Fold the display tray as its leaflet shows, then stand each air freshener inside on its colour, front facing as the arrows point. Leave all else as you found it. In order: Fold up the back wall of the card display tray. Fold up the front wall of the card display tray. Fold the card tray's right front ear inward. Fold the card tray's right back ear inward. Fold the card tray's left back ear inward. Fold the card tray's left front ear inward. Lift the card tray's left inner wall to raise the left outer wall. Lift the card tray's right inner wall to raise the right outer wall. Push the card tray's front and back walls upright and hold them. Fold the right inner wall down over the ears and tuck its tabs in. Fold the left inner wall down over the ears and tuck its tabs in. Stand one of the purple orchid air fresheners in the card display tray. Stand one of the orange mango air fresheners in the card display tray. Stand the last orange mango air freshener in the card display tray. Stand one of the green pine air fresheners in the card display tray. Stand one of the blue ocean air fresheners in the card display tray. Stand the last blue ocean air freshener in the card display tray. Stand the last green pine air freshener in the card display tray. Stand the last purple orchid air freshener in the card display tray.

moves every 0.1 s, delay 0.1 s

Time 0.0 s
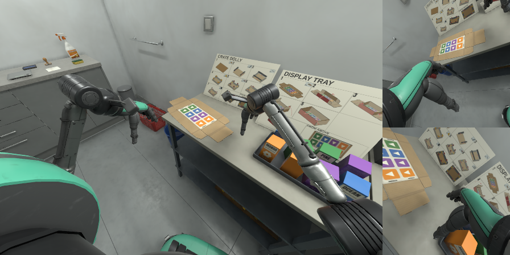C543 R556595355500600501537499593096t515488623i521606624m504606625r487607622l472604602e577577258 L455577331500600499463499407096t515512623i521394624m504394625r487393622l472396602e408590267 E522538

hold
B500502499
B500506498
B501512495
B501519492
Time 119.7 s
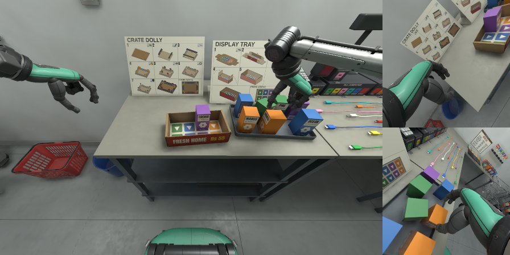C547 R584571343500600500600500495068t515505624i524588626m506588625r490540566l479539560e607523275 L414561330500600500457500410042t515481624i524425625m507425625r490460566l479461559e372529232 E500538

hold
R499500499
hold
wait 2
R498509497500499500500e501499499
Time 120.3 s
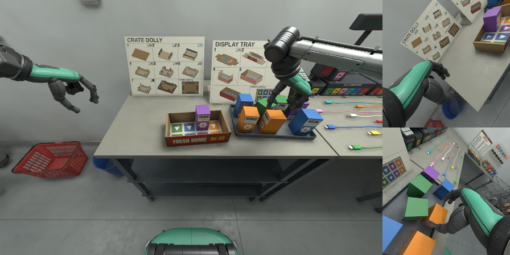C547 R583571343500600500600500495068t515505624i524588626m506588625r490540566l479539560e607523275 L414561330500600500457500410042t515481624i524425625m507425625r490460566l479461559e372529232 E500538

R497517494e502496497
R498519495500499500500e502496497
R500516497e500495499
R500516499e499499501
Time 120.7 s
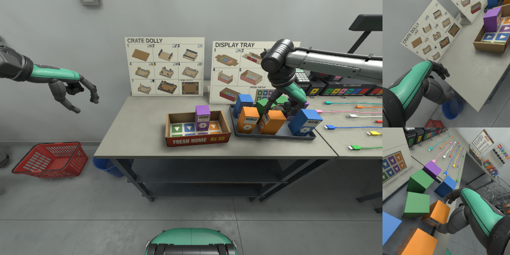C547 R583579341500600500600500497068t515505624i524588626m506588625r490540566l479539560e607522274 L414561330500600500457500410042t515481624i524425625m507425625r490460566l479461559e372529233 E500538

R500514500
R500509500
hold
hold
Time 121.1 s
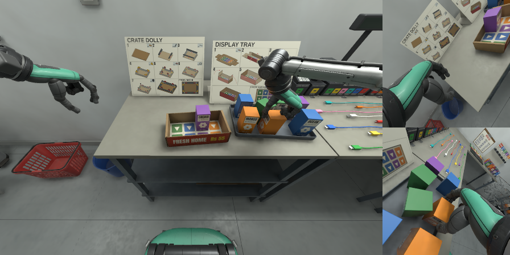C547 R583583341500600500600500497068t515505624i524588626m506588625r490540566l479539560e607523274 L414561330500600500457500410042t515481624i524425625m507425625r490460566l479461559e372529232 E500538

Rt500503500i500498500m500497500
Rt500505500i500496500m500495500
Rt500505500i500495500m500495500
Rt500505500i500496500m500495500
Rt500504500i500495500m500495500
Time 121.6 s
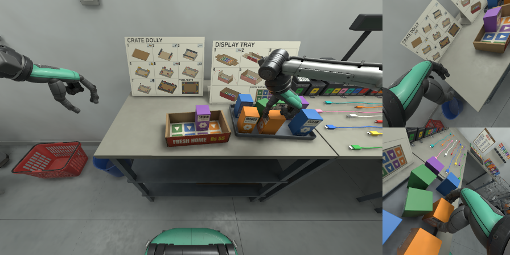C547 R583583341500600500600500497058t515510624i524583626m506582626r490540566l479539560e607523274 L414561330500600500457500410042t515481624i524425625m507425625r490460566l479461559e372529232 E500538

Rt500499500i500499500m500499500
Rt500504500i499499500m500499500
Rt500509500i499497500m500497499r500500498l500500498
R500499500t501513499i499495500m500495499r500500497l501500497
R500494500
R500486500t501512499i500494499m500493499r500500497l501501497
R500475500i500493499r500500497e499485498
